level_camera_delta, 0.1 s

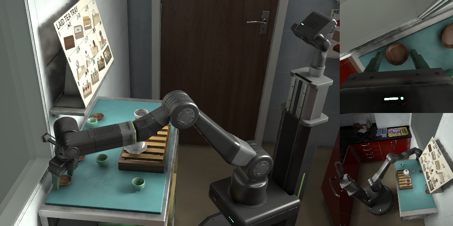R -354 898 1003, -19 98 9, 40 0 92, 72. Base. Camera 927, 1 52 85, 100 -2 0

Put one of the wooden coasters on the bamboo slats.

R500500500500500500449
